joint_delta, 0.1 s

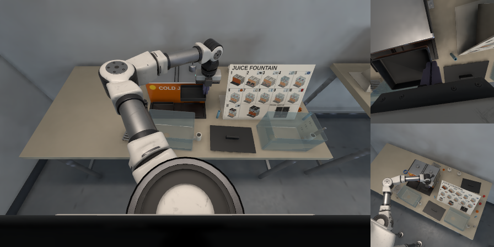R joints -35 93 98 93 88 82 123, 780 -104 171, 1 -1 -100, 0 -100 1, 2. Torso joints 668. Base. Head 0 58. Camera 239 0 725, 53 0 -85, 0 -100 0

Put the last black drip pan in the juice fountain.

R504477525494524476498498 B500500500 E500500
